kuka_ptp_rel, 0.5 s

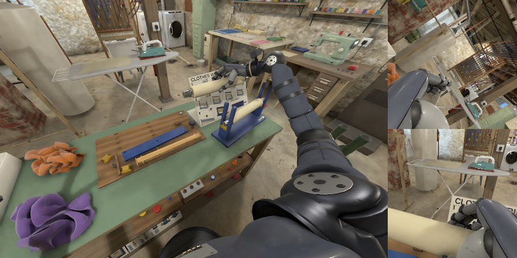R joints 37 59 -3 91 91 -70 13, 581 -379 295, 17 60 -79, 97 5 24, 42, tips 16 18 125, 22 75 125, 4 74 125, -12 70 122, -28 71 109. L joints -22 14 42 138 81 -37 56, 415 340 290, 67 -72 17, -73 -68 -3, 96, tips 15 12 123, 21 -106 124, 4 -106 125, -13 -107 122, -28 -104 102. Torso joints 649. Base. Head -26 46. Camera 124 -36 582, 63 -30 -72, -43 -90 0

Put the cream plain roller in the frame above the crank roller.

R: PTP_REL {A1 5.79, A2 4.44, A3 4.38, A4 -20.32, A5 10.88, A6 -14.56, A7 -20.58}
R: GRIP(26.9)
